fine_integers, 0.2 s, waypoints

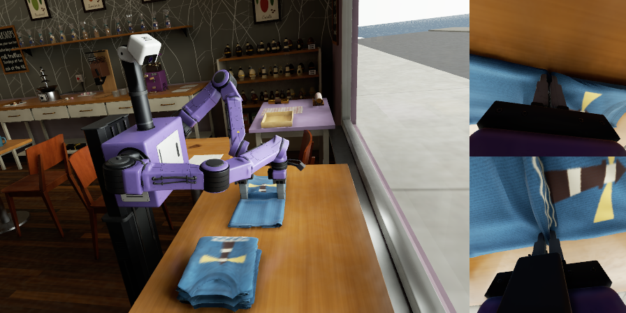R 524 106 817, 0 0 -100, 0 100 0, 11. L 371 107 817, 1 0 -100, -1 100 0, 7. Base. Camera 643 -1049 1444, -23 91 -35, 97 20 -11
52393,10609,81747,-4,31400,-13,1060,37123,10659,81742,-137,31337,25,747,0,0,0

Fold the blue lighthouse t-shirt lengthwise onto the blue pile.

52454,10590,82433,-5,31412,-35,546,37072,10651,82429,-119,31367,17,567,-4,-1,2
